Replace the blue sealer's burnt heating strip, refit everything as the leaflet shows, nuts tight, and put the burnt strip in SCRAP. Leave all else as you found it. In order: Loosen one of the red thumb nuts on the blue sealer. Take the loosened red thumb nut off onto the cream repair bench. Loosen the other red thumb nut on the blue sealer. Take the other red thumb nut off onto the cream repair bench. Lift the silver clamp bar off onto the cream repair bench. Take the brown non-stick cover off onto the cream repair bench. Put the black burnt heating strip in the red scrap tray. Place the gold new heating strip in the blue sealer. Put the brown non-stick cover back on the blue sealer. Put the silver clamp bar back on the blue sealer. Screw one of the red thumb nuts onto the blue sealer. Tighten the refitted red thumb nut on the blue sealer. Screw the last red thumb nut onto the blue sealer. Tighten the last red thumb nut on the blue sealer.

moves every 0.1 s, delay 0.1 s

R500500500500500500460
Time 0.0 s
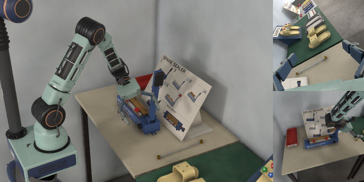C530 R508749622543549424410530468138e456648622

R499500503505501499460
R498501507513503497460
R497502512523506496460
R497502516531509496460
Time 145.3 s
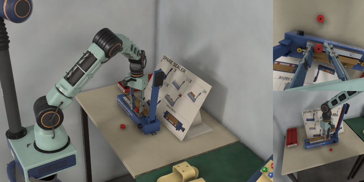C530 R502774684500600500413500549037e473658615

R500501500500447500500e515510488
R500501500500447500500
R501500500500447500500
R500500500499447500500
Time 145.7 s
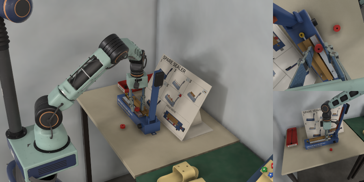C530 R502774684500600500405500469037e479662610

R500500500500447499500e513514490
R500500500500447499500
R500500499500446500500
R500500500499447500500
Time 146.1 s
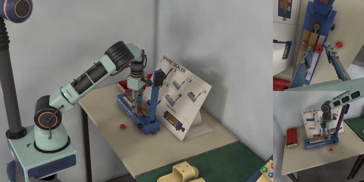C530 R502774684500600500457500410037e484668606

R500501500499448500500e512516492
R499500500500447500500
R500500500500447500500
R500500500500447499500e510515494
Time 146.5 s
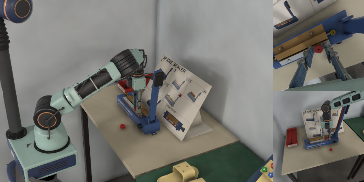C530 R502774684500600500536500407037e489674602

R500501500500447499500
R501501500500447500500
R500500500500459500500
R500500500500480500500
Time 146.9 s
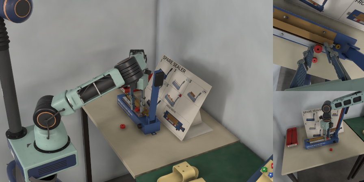C530 R502774684500600500593500462037e493680600

hold
hold
hold
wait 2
R500501500
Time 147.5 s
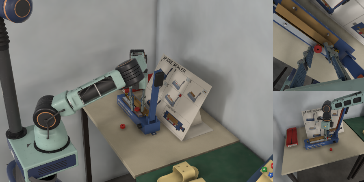C530 R502774684500600500598500479037e494681599

hold
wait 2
R500500500500500500463
hold
hold
